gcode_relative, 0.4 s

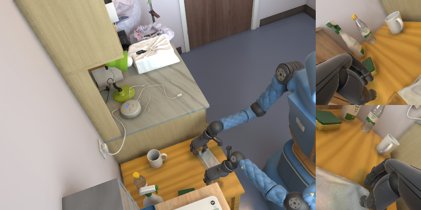R 636 -264 526, 3 0 -100, 99 -11 3, 24, tips 17 26 123, 25 67 124, 6 67 125, -14 67 121. L 648 -45 602, 9 -1 -100, -99 8 -10, 19, tips 17 -29 123, 25 -64 125, 6 -65 124, -14 -64 121. Camera 857 520 1914, -5 -67 -74, -94 28 -19

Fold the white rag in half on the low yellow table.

T1 G91 G1 X1.8 Y0.3 Z-0.9 A0.0 B0.0 C0.0 S12.8
T1 M100 (thumb) 0.1 3.1 0.0
T1 M100 (index) -0.3 -3.7 0.0
T1 M100 (middle) 0.0 -6.9 0.1
T1 M100 (ring) 0.5 -5.4 0.0
T2 G91 G1 X0.0 Y0.0 Z0.0 A0.0 B0.0 C0.0 S18.4
